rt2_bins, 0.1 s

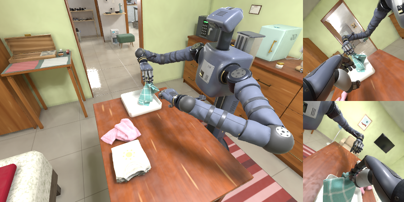R 459 -88 191, -6 41 -91, -12 90 41, 0, tips 16 40 124, 22 52 126, 6 49 126, -13 47 122, -28 48 109. L 408 144 185, 9 -49 -87, -16 85 -49, 40, tips 15 -20 124, 21 -74 125, 4 -74 125, -12 -75 121, -28 -77 109. Base. Camera 635 767 679, -17 -78 -60, -98 21 0

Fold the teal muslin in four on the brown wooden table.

0 128 132 132 136 130 129 255 128 128 128 128 128 128 128 128 128 128 128 128 128 128 128 129 125 132 120 127 127 149 128 128 128 128 128 128 128 128 128 128 128 128 128 128 128 128 128 128
